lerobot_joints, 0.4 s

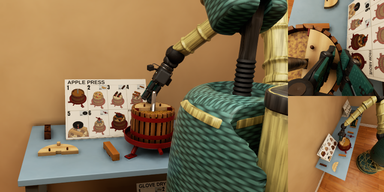R joints 159 21 8 114 7 -33 111, 706 -187 231, 23 44 -87, 88 -48 -1, 15. Torso joints 484. Camera -387 574 591, 80 -54 -26, -55 -83 5
{"j1.pos": 158.9, "j2.pos": 21.2, "j3.pos": 8.1, "j4.pos": 113.9, "j5.pos": 7.0, "j6.pos": -33.1, "j7.pos": 111.1, "grip.pos": 13, "t1.pos": 483.6}

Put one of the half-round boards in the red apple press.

{"j1.pos": 158.9, "j2.pos": 21.3, "j3.pos": 8.1, "j4.pos": 113.9, "j5.pos": 6.9, "j6.pos": -33.1, "j7.pos": 111.0, "grip.pos": 29, "t1.pos": 483.7}
